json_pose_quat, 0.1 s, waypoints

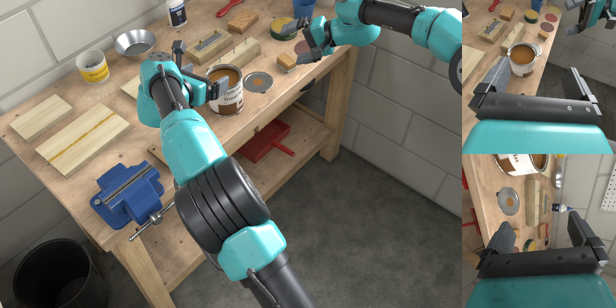R 893 -195 1034, 64 62 -45, 33 31 89, 94. L 849 96 1091, 47 -81 -36, -87 -50 1, 94. Camera 94 387 1805, 57 -25 -79, -49 -87 -7
{"right": {"position": [0.893, -0.195, 1.034], "rotation": [0.203, 0.338, 0.782, 0.482], "gripper": 0.094}, "left": {"position": [0.849, 0.096, 1.091], "rotation": [0.285, 0.714, -0.410, 0.490], "gripper": 0.094}}

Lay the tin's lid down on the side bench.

{"right": {"position": [0.891, -0.196, 1.041], "rotation": [0.203, 0.334, 0.782, 0.486]}}
